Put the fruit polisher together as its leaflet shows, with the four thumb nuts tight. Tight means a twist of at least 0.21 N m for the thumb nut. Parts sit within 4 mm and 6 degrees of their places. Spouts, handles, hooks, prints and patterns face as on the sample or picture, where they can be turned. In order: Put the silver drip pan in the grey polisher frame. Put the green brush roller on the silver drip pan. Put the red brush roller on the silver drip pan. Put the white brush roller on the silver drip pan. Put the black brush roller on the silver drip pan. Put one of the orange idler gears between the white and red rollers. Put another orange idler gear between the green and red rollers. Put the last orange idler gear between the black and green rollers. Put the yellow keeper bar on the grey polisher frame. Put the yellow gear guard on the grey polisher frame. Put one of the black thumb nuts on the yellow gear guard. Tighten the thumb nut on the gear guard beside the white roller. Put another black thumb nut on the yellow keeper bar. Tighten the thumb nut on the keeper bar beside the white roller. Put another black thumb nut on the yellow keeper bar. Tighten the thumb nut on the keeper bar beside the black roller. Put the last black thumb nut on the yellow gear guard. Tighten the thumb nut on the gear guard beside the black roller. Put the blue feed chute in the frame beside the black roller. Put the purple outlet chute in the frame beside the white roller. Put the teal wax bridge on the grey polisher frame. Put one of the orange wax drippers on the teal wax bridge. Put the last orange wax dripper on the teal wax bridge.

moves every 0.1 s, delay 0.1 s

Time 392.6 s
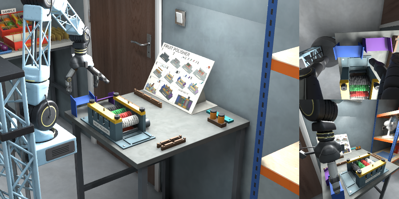C524 R413737840500600500584500554123t500426676i530623659m500572678r470625657e388600749

R499503502
hold
hold
hold
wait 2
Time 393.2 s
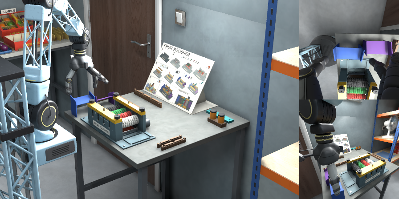C524 R413739841500600500582500558123t500426676i530622659m500572678r470625657e389601751

R500505499
R500512499
R500519500
R499522500501500500500
R499519499
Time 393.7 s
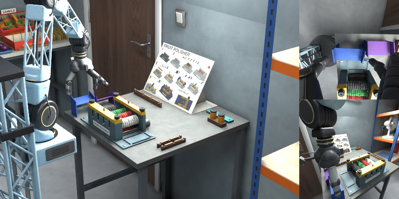C524 R413743841500600500582500558123t500426676i530622659m500572678r470625657e391601754

R500514499
R501509500
R500506500
hold
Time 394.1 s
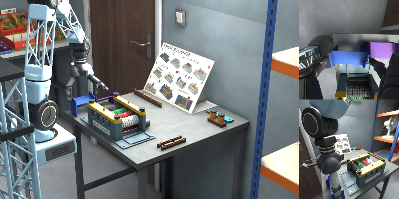C524 R412749841500600500582500558123t500426676i530622659m500572678r470625657e393602757

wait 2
Rt500504500i500502498m500497500
Rt500505500m500496500
Rm500496500
Rt500503500i500503497m500496500
